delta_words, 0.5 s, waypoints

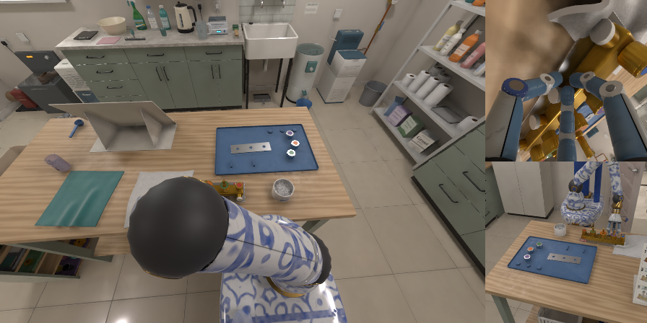R -206 677 294, -5 84 54, -6 -54 84, 10, tips 0 -14 146, 10 8 147, -10 8 147. Base. Head -4 54. Camera 1588, 0 81 59, 100 0 0

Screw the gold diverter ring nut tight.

R left 3 up 93 away 12 tipnear 17 ccw 26 tipright 13 open 46t500478500i521511499m480511500
